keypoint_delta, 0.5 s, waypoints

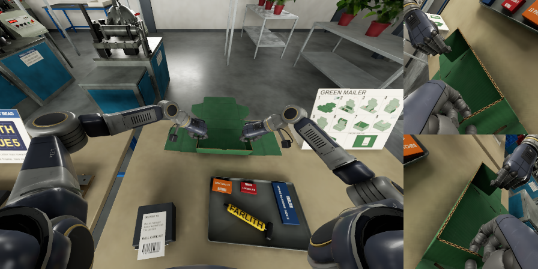R 223 535 405, 1 98 21, -100 0 8, 0, tips 17 37 106, 20 51 108, 6 45 63, -10 43 56, -22 42 51. L -13 535 420, 1 98 20, -100 0 5, 0, tips 17 -37 106, 19 -51 108, 7 -45 63, -10 -43 56, -22 -41 51. Base. Head 0 50. Camera 1376, 0 77 64, 100 0 0

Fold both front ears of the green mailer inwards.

R459508479499497508501501491t501505498i500496498m500499501r500500500l500500500 L536508473499498511502503490t501495498i501505497m500500500r500500500l500500500 B500500500
